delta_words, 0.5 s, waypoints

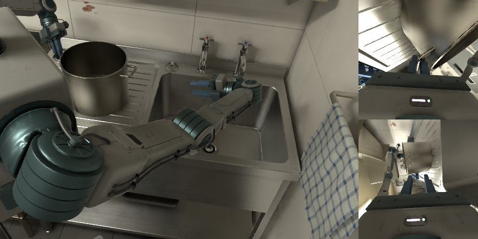R 111 721 921, -88 28 39, 27 96 -8, 30. L -440 749 1116, 33 68 -65, 79 -58 -21, 9. Camera 1197, 5 69 72, 100 -7 0

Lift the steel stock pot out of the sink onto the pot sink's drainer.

R left 2 away 1 tipaway 0 L left 5 down 2 away 1 tipaway 0 close 9
